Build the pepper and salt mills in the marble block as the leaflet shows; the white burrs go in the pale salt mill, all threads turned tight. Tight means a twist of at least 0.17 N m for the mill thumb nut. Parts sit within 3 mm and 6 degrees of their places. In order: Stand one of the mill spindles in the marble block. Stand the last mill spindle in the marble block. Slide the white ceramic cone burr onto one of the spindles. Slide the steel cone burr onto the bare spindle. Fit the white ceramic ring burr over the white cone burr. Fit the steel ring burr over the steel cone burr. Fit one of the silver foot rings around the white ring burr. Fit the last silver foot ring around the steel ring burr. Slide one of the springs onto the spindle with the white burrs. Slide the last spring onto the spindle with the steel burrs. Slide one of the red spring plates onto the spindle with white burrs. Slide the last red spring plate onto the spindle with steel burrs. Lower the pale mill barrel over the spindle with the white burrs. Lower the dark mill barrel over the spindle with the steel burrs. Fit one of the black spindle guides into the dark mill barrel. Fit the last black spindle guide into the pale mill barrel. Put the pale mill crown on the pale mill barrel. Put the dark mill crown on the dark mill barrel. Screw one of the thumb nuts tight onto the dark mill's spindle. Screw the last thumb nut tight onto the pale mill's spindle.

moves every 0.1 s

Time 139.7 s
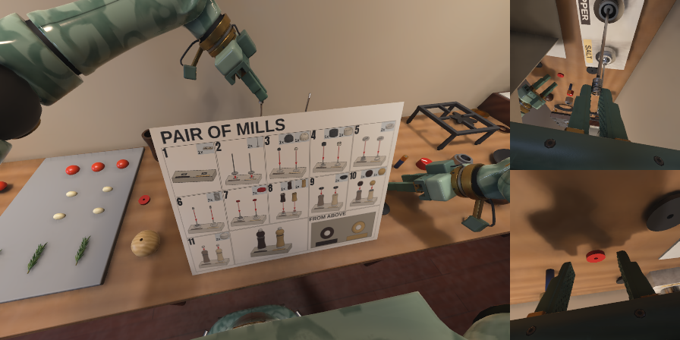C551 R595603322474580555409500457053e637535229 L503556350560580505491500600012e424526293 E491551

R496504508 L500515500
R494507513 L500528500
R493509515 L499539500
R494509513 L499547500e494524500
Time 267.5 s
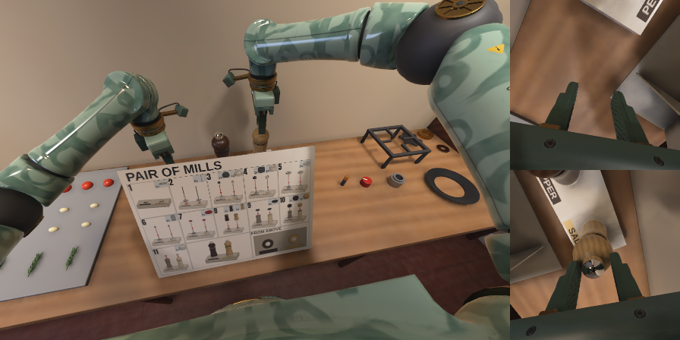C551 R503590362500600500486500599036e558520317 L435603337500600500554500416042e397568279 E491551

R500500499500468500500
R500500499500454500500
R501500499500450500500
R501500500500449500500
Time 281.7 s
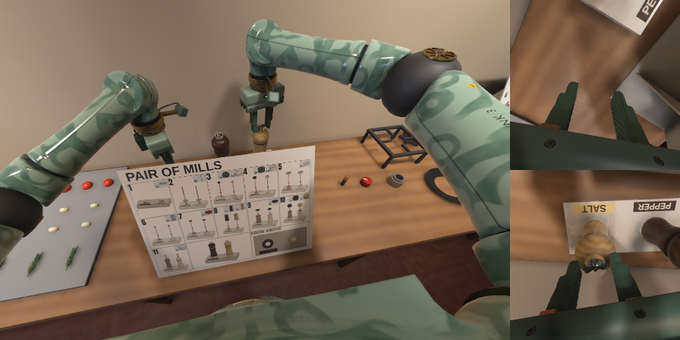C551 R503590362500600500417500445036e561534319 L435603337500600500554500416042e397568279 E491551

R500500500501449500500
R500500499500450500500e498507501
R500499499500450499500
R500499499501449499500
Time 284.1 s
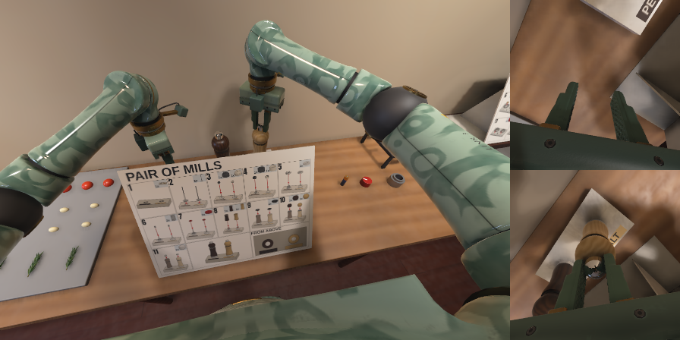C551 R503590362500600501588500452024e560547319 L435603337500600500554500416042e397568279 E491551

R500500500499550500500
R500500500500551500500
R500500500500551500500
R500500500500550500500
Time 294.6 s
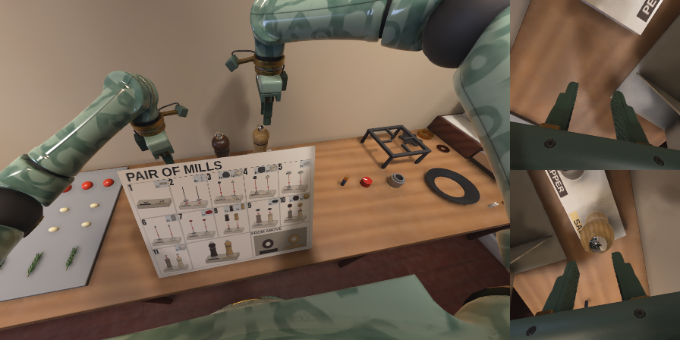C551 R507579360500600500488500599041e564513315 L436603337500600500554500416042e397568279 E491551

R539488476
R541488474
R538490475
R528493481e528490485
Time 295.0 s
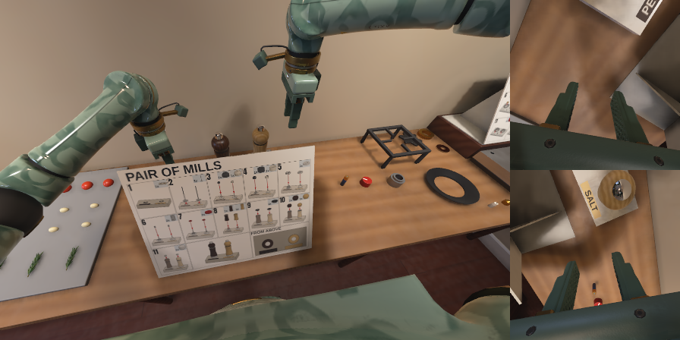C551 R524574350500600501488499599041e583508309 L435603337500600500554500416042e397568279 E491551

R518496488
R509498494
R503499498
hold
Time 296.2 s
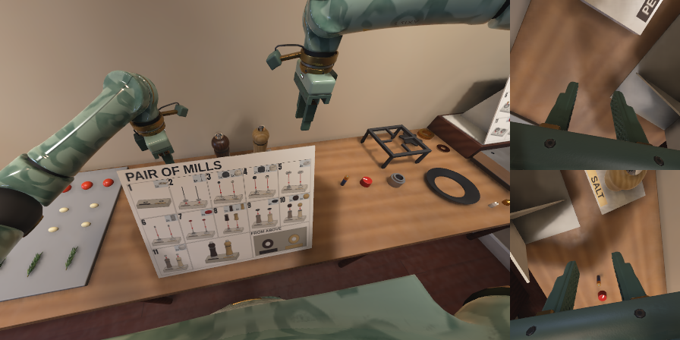C551 R529573347500600500488500599041e588506306 L435603337500600500554500416042e397567279 E491551

done
